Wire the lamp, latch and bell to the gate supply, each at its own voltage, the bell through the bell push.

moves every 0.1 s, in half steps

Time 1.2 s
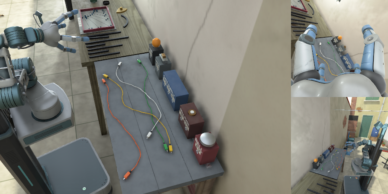C546 R418657508568531566571497429161t500407658i593500658m500593658r407500658e364683430

Rt500501500i499500500m500499500r501500500
R506504498496498502500t500505500i495500500m500495500r505500500e496502510
R516508493490496506500e489502528
R526516491482492509500t500504500i496500500m500496500r504500500e492498544
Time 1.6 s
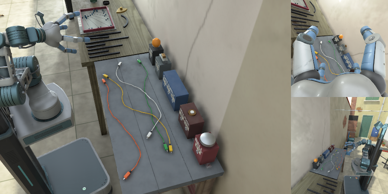C546 R420659507566536566572495431158t500412658i589500658m500589658r411500658e362683432

R527520487478488511500t500504500i496500500m500496500r504500500e496490552
R527518485476486511500t500507502i489500503m500489503r511500503e502480552
R529516485475486513500t500504500i496500500m500496500r504500500e512466546
R529518487473486513500t500503499i498500499m500498499r502500499e519454535
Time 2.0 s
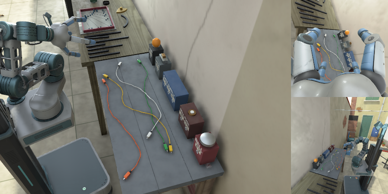C546 R424663505557551565578490438145t500417659i581500659m500581659r419500659e363679443

R529520485471484513500i500500498m500500498r500500498e527448525
R529520485471484513500t500503499i498500499m500498499r502500499e529446519
R533518485471484513500t500505500i496500500m500496500r504500500e525446513
R531520485471486513500t500505500i496500500m500496500r505500500e520456511
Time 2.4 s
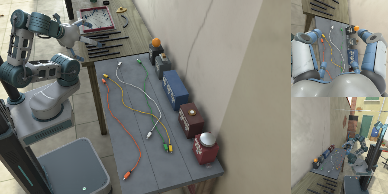C546 R430667502545569557586486451140t500421657i580500658m500580658r420500658e368669447

R527520485476490509500t500505500i496500500m500496500r504500500e518472501
R521516487486494505500i496500500m500496500r504500500e518488491
R512508494494496502500t500504501i495500501m500495501r505500501e512496490
Rt500512501i483500501m500483501r517500501
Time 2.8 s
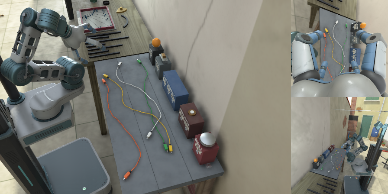C546 R435671499538577551589484458128t500427658i574500658m500574658r426500658e371665447

Rt500504501i495500501m500495501r505500501
R500500500t500497499i503500499m500503499r497500499
Rt500493499
Ri505500499m500505499
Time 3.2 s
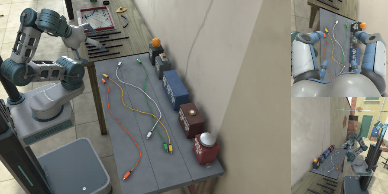C546 R435671499538577551589484458127t500427657i573500658m500573658r428500658e371665446

Re496506496
Re496518488
Re497524480
Re503526474
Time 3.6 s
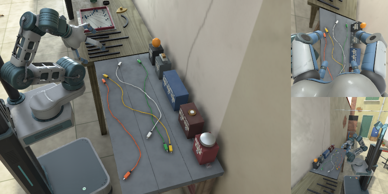C546 R435671499538578551589484458128t500426657i574500658m500574658r426500658e371667444

Re509526468
Re515524465
Re519520463
Re521516463
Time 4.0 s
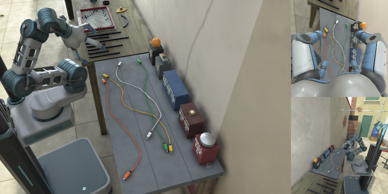C546 R435671499538578550589484457128t500426657i574500658m500574658r426500658e373672438

Re524510461
Re526506459
Re526502457
Re524498459
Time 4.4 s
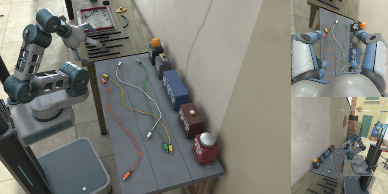C546 R435671499538577550589484457128t500426657i574500658m500574658r426500658e377673430

R502502502t500506500i495500500m500495500r506500500e523490463
R513510513t500512500i489500500m500489500r512500500e517486475
R523520525500496498500t500512500i489500500m500489500r512500500e511484488
R536528537496486492500t500512500i489500500m500489500r512500500
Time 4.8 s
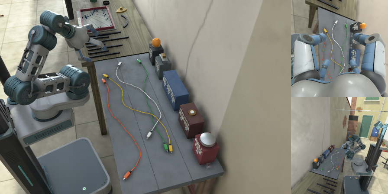C546 R438673503538577551590483459107t500438657i564500658m500564658r437500658e380670426

R542532542494474488500t500512500i489500500m500489500r512500500
R540530538491468484500t500512500i488500500m500488500r512500500
R533526531491468480500t500512500i488500500m500488500r512500500
R527520525491466480500t500512500i488500500m500488500r512500500
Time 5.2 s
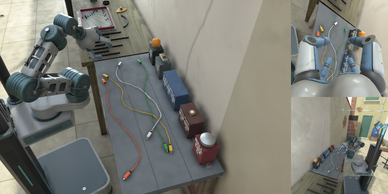C546 R445679510535577554594470481078t500453657i550500658m500550658r451500658e387663422

R527518523491466480500t500512500i488500500m500488500r512500500
R529518523493466480500t500512500i487500500m500487500r512500500
R525518525493466478500t500512500i487500500m500487500r513500500
R525518521493466478500t500505500i487500500m500487500r513500500
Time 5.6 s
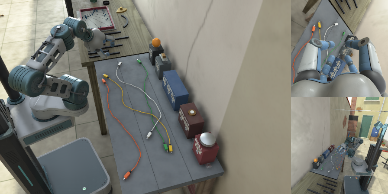C546 R451684515532576557590457507048t500468658i535500658m500535658r466500658e396651416

R525518523495466480500t500505500i494500500m500494500r506500500
R525518525495466480500t500504500i494500500m500494500r505500500
R527518523495466480500t500507497i490500496m500490496r509500496
R527516523495466480500t500501499i498500499m500498499r502500499
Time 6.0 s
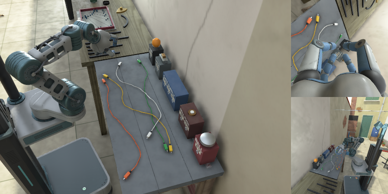C546 R456687521527574561579446530032t500474656i526500656m500526656r475500656e394641423

R527516523497466480500t500499500i500500501m500500501
R527518523497466480500t500498502i502500502m500502502r497500502
R527520523497468480500i501500501m500501501
R525518523497468478500
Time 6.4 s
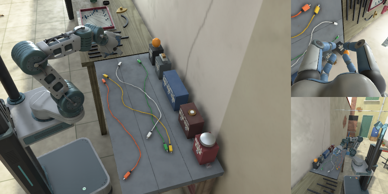C546 R461691526522572566560437549036t500472658i527500658m500527658r472500658e398637431

R525518523497466478500
R525518523497466480500
R525518523497468480500
R525518523499468480500
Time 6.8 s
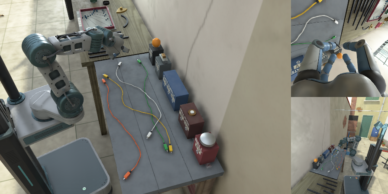C546 R466695530517571568540431561036t500472658i527500658m500527658r472500658e405634438

R525518525501466480500
R527520523499466480500
R525520523499466478500
R525518523501468478500
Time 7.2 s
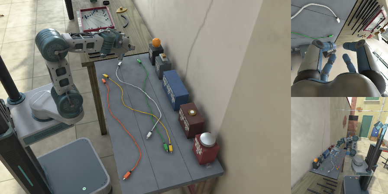C546 R471699536510569572509427568036t500472658i527500658m500527658r472500658e414633445

R525518523503468480500
R525518523501468480500
R525518525501466480500
R525518525503466480500
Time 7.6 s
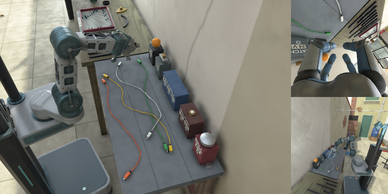C546 R476703541501567574482427566036t500472658i527500658m500527658r472500658e425634451

R525520525503468480500
R525520523505468480500
R525518525505466480500
R527518523505468480500
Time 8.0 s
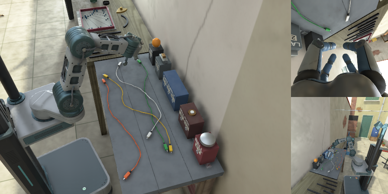C546 R482707546493565576456430556036t500472658i527500658m500527658r472500658e437638457

R525518525505468480500
R523520525505468480500
R525520525505468482500
R525520525507466482500
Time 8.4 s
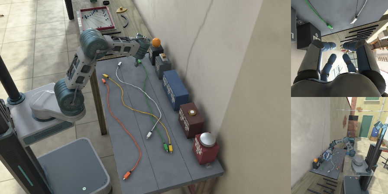C546 R486711551484564575435436540036t500472658i527500658m500527658r472500658e449644463

R529522529507466482500
R535528535507468482500
R538530540507472484500
R532526537506482488500
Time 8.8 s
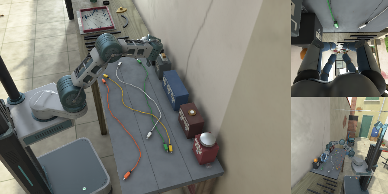C546 R493716558476563574421443523036t500472658i527500658m500527658r472500658e462655471

R521520527502492494500
R511510514
hold
hold
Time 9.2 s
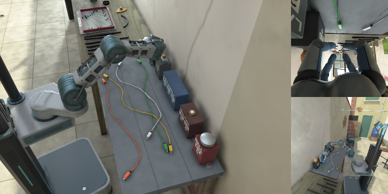C546 R495719561474563573419445519036t500472658i527500658m500527658r472500658e466659475

hold
hold
R484500499500504502500
R468500497500508504500
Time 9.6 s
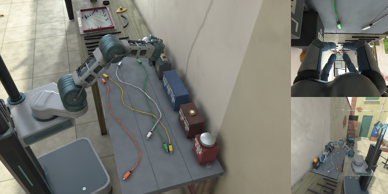C546 R495719561475563574419444520036t500472658i527500658m500527658r472500658e464658475

R468500497496518508500
R480500497494530512500
R488500498495534516500
R490498498495536516500
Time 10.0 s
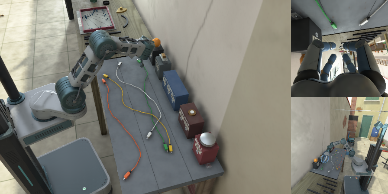C546 R490719561485563576432438538036t500472658i527500658m500527658r472500658e456650471

R492500498495536516500
R490500498495534516500
R492500498497534516500
R492500500497536516500
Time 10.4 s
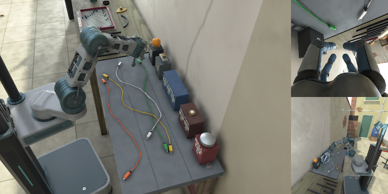C546 R488719561497564577452432555036t500472658i527500658m500527658r472500658e448645469

R492500498497536516500
R490498500499534516500
R492498500499534516500
R490500500499534518500e468488491
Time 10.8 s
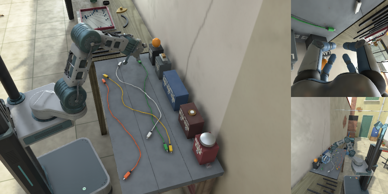C546 R487719561508565575476428565036t500472658i527500658m500527658r472500658e441640468

R490500498501536518500
R492500496501536516500
R492498500501534516500
R492500502501534516500
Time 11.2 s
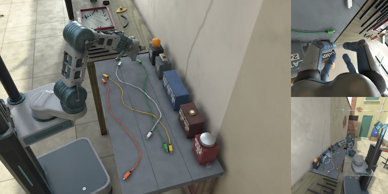C546 R485719560519567572502426567036t500472658i527500658m500527658r472500658e434638467

R492500500503534516500
R492500500503536516500
R490500500505536516500
R490500500505536516500
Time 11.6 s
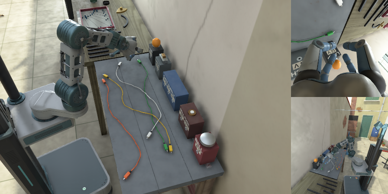C546 R484719560529567568528426561036t500472658i527500658m500527658r472500658e429636468

R492500500505534516500
R492500500505534516500
R492502500507536516500
R492502500507536516500
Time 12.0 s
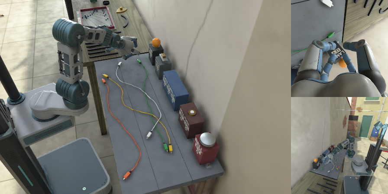C546 R482719560538568562551428548036t500472658i527500658m500527658r472500658e425635469

R492504502507534516500
R494504504507534514500
R496506504509536514500
R498506504509536514500
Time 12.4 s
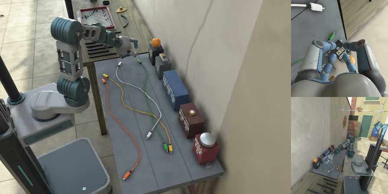C546 R481720561546570556568433528036t500472658i527500658m500527658r472500658e423634472

R500506504509536514500
R502506504509536514500
R504504504511534514500
R504504504510534512500
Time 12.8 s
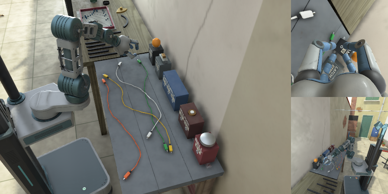C546 R482721561552571548579439505036t500472658i527500658m500527658r472500658e422634477

R504504502512536511500
R504506504512536511500
R504506504512536511500
R506506504510534510500
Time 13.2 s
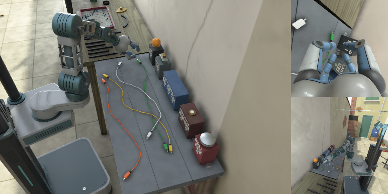C546 R483722562557572540582447478036t500472658i527500658m500527658r472500658e421634482

R510508506510526508500
R514510505508518506500
R510506504504510504500
hold
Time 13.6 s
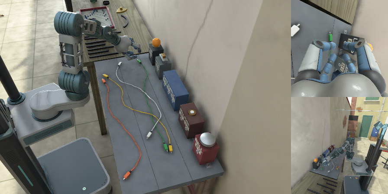C546 R485724563559572537581451466036t500472658i527500658m500527658r472500658e422635487

hold
hold
R511508514t500511500i489500500m500489500r511500500
R521520527500502500500t500508497i488500496m500488496r512500496
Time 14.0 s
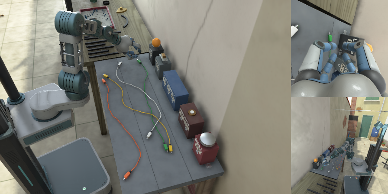C546 R487725564559572537581451466026t500478658i523500658m500523658r477500658e422635489

R532540541500504500500t500504500i496500500m500496500r504500500
R536556547500504498500t500503499i496500498m500496498r504500498
R532560539t500513495i482500491m500482491r518500491
R521554523500502500500t500503500i498500501m500498501r503500501
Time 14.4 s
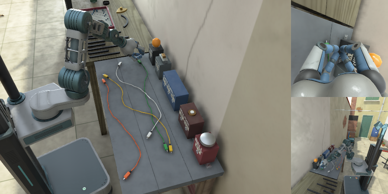C546 R494736572560572535579451465005t500487654i511500653m500511653r489500653e427641503

R510538510t500506497i491500496m500491496r509500496e517522525
R504526504t500496503i505500504m500505504r495500504
R502518500t500504498i493500496m500493496r507500496
R498516500t500495503i505500503m500505503r495500503
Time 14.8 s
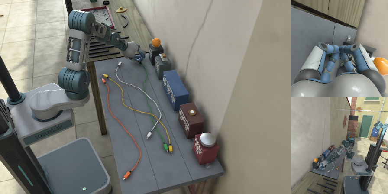C546 R494741573560572534579451464006t500487655i511500655m500512655r489500655e430644507

R486512495t500498501m500504502
R472508489t500497502
R461504484
R459506484
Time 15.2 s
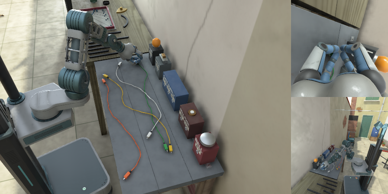C546 R489742571560572535579451464012t500485656i516500657m500516657r486500656e428644507

R459506482
R457504482t500497502r496500502
R459504484t500496502
R465502485t500489502i506500500m500506500r489500502
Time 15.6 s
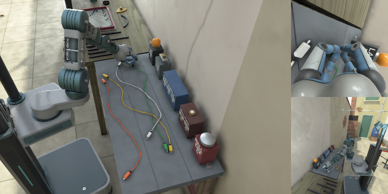C546 R481742568560572535579451464012t500485657i517500657m500517657r485500657e423641505

R480488491t500482501i511500500m500511500r482500501
R492470496t500481501r480500501
R498460500t500485501
R500460500t500499500r499500500
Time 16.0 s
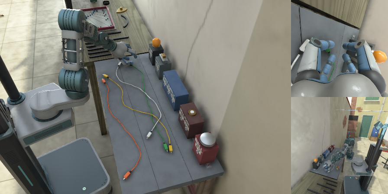C546 R479736567560572535579451464043t500465658i527500657m500527657r466500658e421639500

R500476500t500505500r505500500
Rt500507499
hold
hold
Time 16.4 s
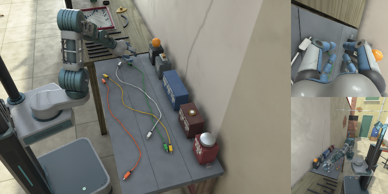C546 R479734567560572535579451464036t500472657i527500657m500527657r472500658e421638498

R508488488500496498500t500501500
R515480477500492498500
R515480477502480498500
R509488486502470498500
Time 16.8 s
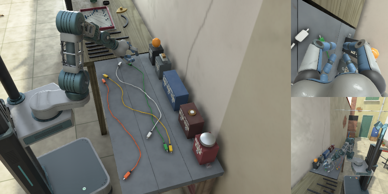C546 R481731564557571541582450472036t500473657i527500657m500527657r472500658e422636492

R506494490502464498500
R506494492504462498500
R506496492504462498500
R506496492504464498500
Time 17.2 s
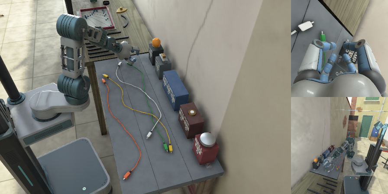C546 R482730562546569556585448494036t500473657i527500657m500527657r472500658e426636481

R506494492504464498500
R508494492506462498500
R508494492506462498500
R508496492504462500500
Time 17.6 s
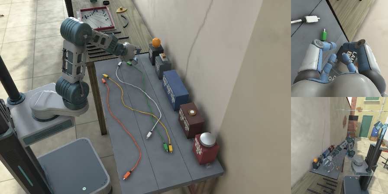C546 R483729561533566567584447512036t500473657i527500657m500527657r472500658e431637474

R506496494504462500500
R508494494506462500500
R506494494506462500500
R506496494504462500500
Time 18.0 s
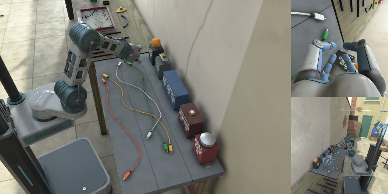C546 R484727560511564576576445535036t500473657i527500657m500527657r472500658e439640470

R508496494504462500500
R508496494504464502500
R508496494506464502500
R508496496506462502500
